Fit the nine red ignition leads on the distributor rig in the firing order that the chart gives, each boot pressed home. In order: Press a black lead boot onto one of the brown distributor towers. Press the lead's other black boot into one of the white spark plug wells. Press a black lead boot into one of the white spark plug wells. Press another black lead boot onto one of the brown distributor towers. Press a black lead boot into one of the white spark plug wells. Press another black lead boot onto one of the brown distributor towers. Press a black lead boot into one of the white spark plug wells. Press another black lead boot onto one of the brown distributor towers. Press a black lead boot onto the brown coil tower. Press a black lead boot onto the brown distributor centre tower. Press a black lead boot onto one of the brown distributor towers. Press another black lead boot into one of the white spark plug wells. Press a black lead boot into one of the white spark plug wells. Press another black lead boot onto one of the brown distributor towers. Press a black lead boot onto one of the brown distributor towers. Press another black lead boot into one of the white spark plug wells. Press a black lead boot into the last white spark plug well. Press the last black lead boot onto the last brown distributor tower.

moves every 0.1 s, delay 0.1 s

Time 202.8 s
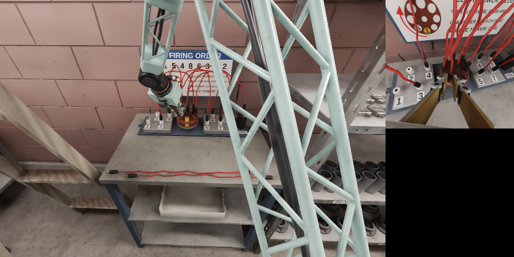C537 R481616445522581554593500463015e506465326 E488537

R500513500
R500517500499500500500
R500515500
R500514500
R500510500
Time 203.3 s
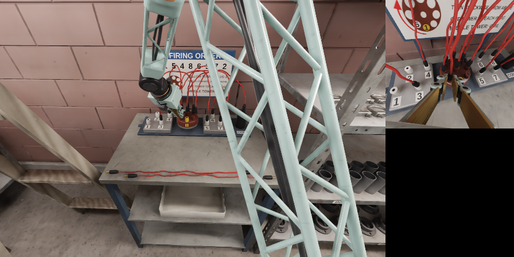C537 R481620445522580556593500463015e504467328 E488537

R501505500
R501499500
R501498500
hold
hold
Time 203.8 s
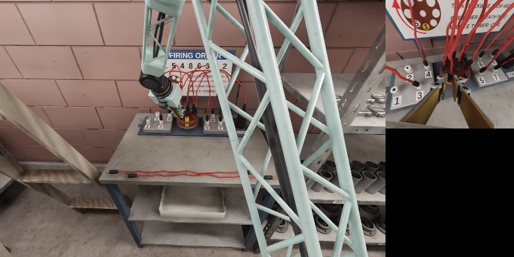C537 R481619445521582553593500463015e505467328 E488537

R500499500500500500510
R500500500
R499498498
R498496494
R495491487
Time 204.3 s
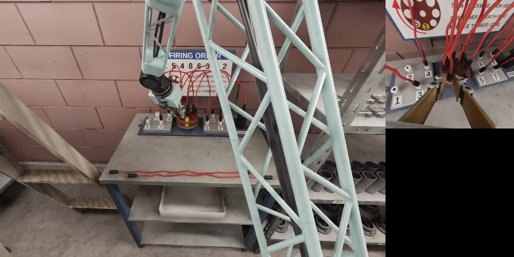C537 R481619445521582553593500463025e505466328 E488537

R492487479
R492486472499499499500
R495487468497497497500
R503492468493493495500
R511497471490490494500
